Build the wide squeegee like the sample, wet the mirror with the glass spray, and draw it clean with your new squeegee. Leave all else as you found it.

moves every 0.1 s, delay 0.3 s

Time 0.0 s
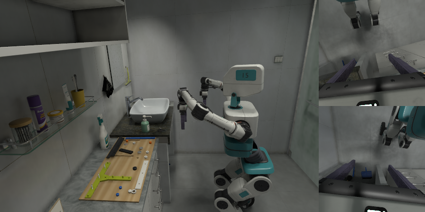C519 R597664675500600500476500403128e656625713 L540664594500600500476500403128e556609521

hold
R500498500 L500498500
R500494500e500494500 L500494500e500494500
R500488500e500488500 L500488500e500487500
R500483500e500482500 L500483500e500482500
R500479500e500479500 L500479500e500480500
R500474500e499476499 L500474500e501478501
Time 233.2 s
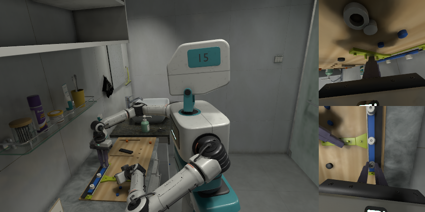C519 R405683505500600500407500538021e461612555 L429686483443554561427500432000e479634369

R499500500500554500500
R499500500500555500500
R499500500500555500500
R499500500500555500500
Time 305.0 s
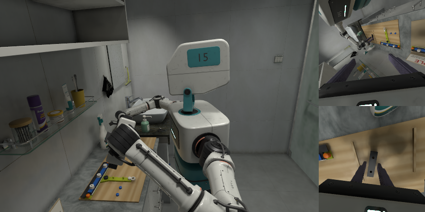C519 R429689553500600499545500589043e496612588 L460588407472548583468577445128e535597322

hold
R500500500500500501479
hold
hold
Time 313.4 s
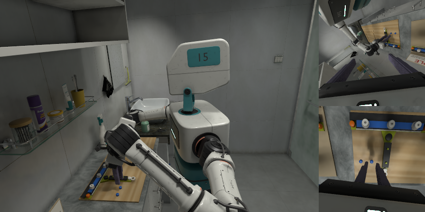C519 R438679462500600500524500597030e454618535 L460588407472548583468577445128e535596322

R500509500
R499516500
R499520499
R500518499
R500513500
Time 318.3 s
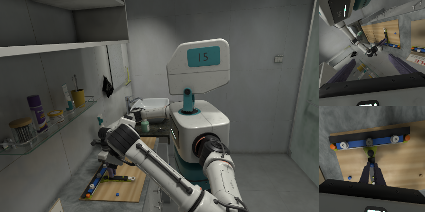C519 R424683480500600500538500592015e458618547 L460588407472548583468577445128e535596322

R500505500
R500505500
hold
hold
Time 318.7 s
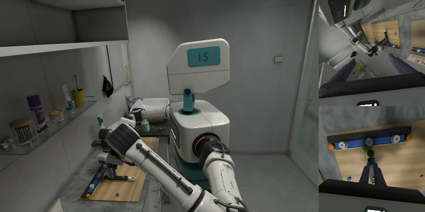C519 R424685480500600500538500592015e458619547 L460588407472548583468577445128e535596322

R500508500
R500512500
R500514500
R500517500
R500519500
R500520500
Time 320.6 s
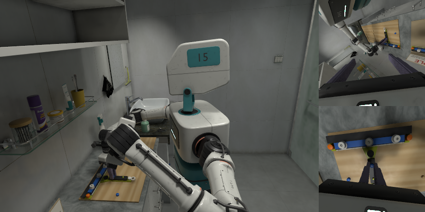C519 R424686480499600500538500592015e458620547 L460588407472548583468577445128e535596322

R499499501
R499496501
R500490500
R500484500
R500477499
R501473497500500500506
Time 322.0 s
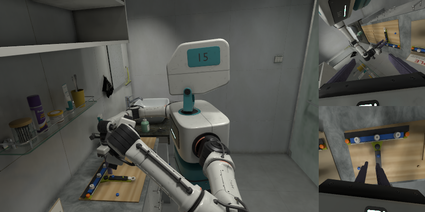C519 R429668468499600500538500592030e454612539 L460588407472548583468577445128e535596322

R508516482
R504519490499499500500
R502518496
R501515499
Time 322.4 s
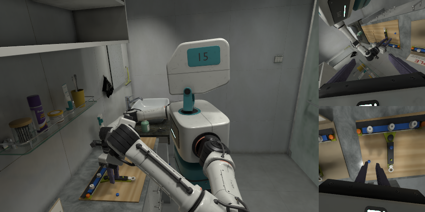C519 R435671453500600500537500593030e452613525 L460588407472548583468577445128e535596322

R500509500500500500500
R500504500
R500501500
hold
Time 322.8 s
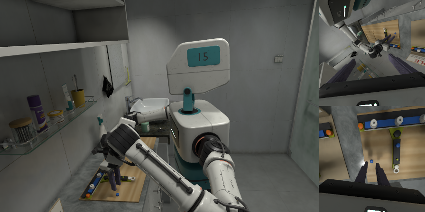C519 R436678450500600500537500593030e452617524 L460588407472548583468577445128e535596322

hold
R500504500
R500509500
R499516499
R499520499
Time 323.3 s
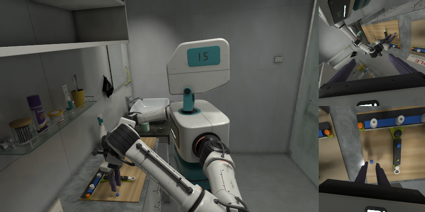C519 R436679450500600500537500593030e452617524 L460588407472548583468577445128e535596322

R500519499
R500514499
R499508500
R500505500
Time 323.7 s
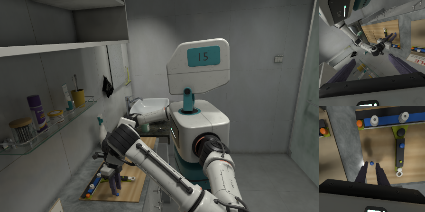C519 R436686450500600500537500593030e453620523 L460588407472548583468577445128e535596322

hold
hold
R500500500500500500478
hold
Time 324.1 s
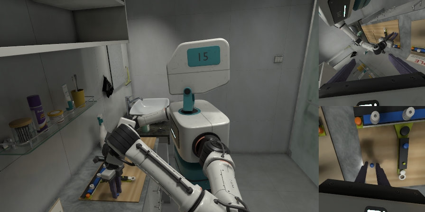C519 R436690450500600500537500593030e453622523 L460588407472548583468577445128e535596322

hold
hold
hold
hold
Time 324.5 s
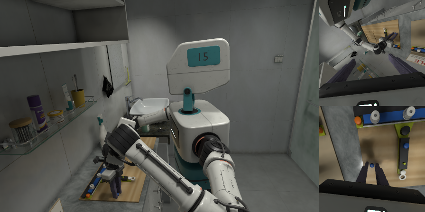C519 R436690450500600500537500593026e453622523 L460588407472548583468577445128e535596322

hold
R500498500
R500494500
R500487500
R500480501
R500471501
R500465503
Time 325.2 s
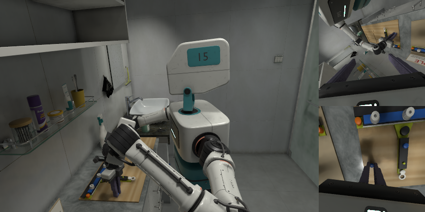C519 R436689450500600500537500593015e453622523 L460588407472548583468577445128e535596322

R501467510
R502473519
R502482531
R503490540500501499500
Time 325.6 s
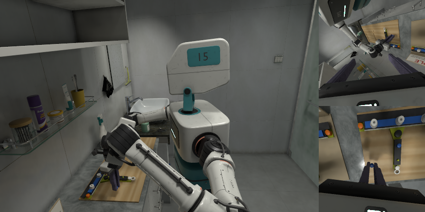C519 R436679450500600500537500593015e452616524 L460588407472548583468577445128e535596322

R504498543
R503505541501501500500
R503512532
R502518522
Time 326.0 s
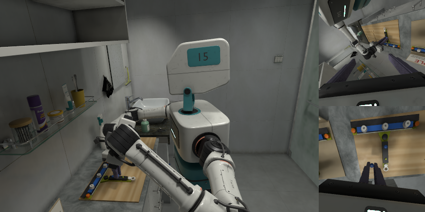C519 R437669460499600499537501593015e454613536 L460588407472548583468577445128e535596322

R501521511
R500520504
R500516501
R500511500
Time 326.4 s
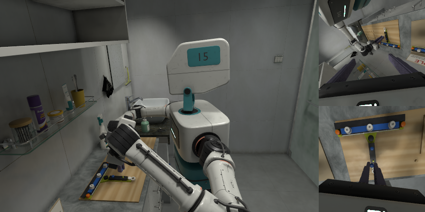C519 R439673477500600500538500592015e458615549 L460588407472548583468577445128e535596322

R500506499
hold
R500501500
hold
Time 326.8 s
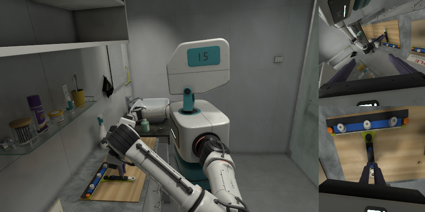C519 R439680478500600500538500593015e459618550 L460588407472548583468577445128e535596322

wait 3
R500502499500501499500
R499504499
R500505499
R500505500
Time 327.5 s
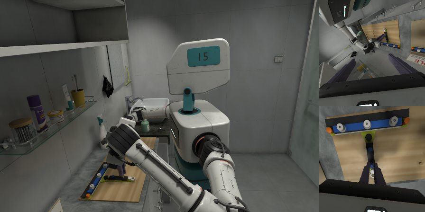C519 R439681478500600500538500592015e459618550 L460588407472548583468577445128e535596322

R500505500
R500505500
R500505500
R500505500
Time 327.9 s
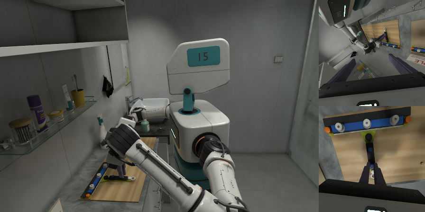C519 R439683478501600500539500592015e459619549 L460588407472548583468577445128e535596322

R500507500
hold
R499500500
hold
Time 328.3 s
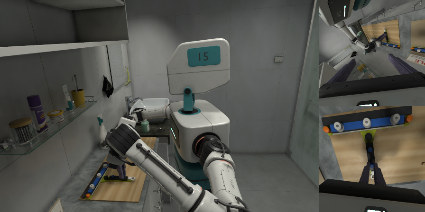C519 R439684478500600500539500592015e460620550 L460588407472548583468577445128e535596322

hold
hold
hold
hold
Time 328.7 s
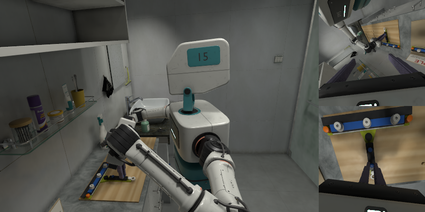C519 R439684478501600500539499592015e459620549 L460588407472548583468577445128e535596322

R500503500
R500504500
R500506500
R500508500
R500509500
R500510500
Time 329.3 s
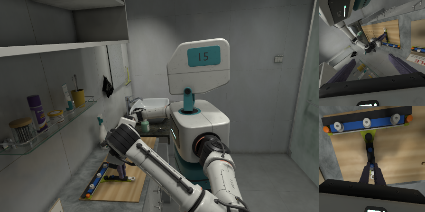C519 R439684478500600500539500592015e460620549 L460588407472548583468577445128e535596322

hold
hold
R500508500
R500505500
R500503500499500500500
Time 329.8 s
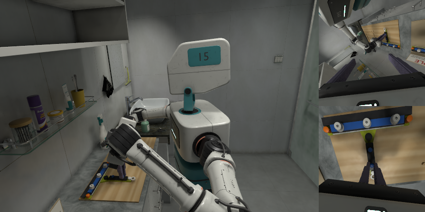C519 R439684478500600500539500592015e460620549 L460588407472548583468577445128e535596322

R500501500
hold
hold
hold
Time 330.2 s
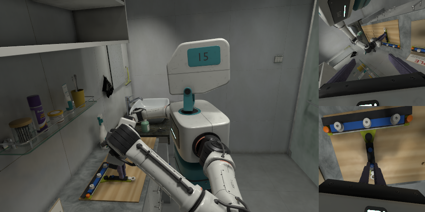C519 R439684478500600500539500592015e460620550 L460588407472548583468577445128e535596322

R500503500
hold
hold
R500504500
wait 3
R499503500
R499504501
R500504501
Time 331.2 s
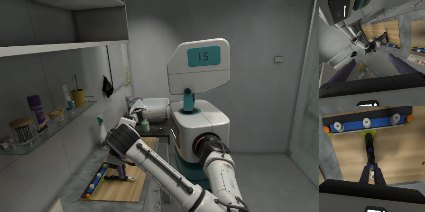C519 R439684478500600499539500592015e460620550 L460588407472548583468577445128e535596322

R501503501
hold
R499502500
R499501500
R499503500
hold
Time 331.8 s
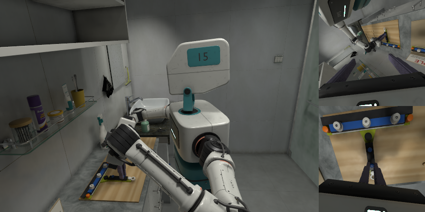C519 R439685478500600499539500592015e460621550 L460588407472548583468577445128e535596322

R500504500
hold
R500505500
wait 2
R501504501
R500504500
hold
